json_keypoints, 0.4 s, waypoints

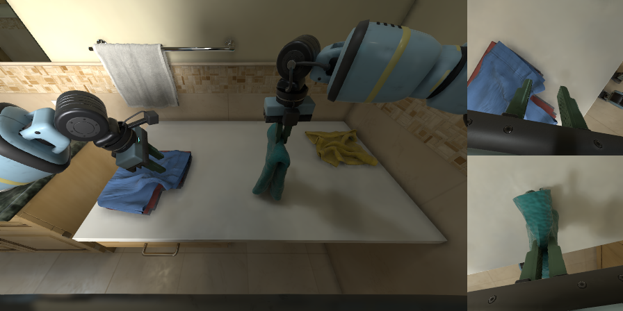R 543 -139 1035, 0 -5 -100, 0 -100 5, 10. L 495 220 984, 28 -26 -92, -92 -34 -18, 39. Base. Head 0 46. Camera 187 0 1330, 70 0 -72, 0 -100 0
{"right": {"points": [542.8, -133.0, 1155.0, 542.7, -123.9, 1034.4, 542.5, -153.8, 1035.9]}, "left": {"points": [461.1, 251.2, 1095.2, 467.2, 209.9, 978.8, 521.9, 229.9, 989.7]}, "base": [0.0, 0.0, 0.000], "head": [0.001, 0.798]}

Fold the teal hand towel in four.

{"right": {"points": [541.3, -144.3, 1168.2, 540.6, -139.1, 1047.6, 540.7, -164.8, 1049.2]}, "left": {"points": [461.0, 250.8, 1095.4, 467.0, 209.7, 979.0, 521.7, 229.7, 989.8]}, "base": [0.0, -0.2, 0.000]}
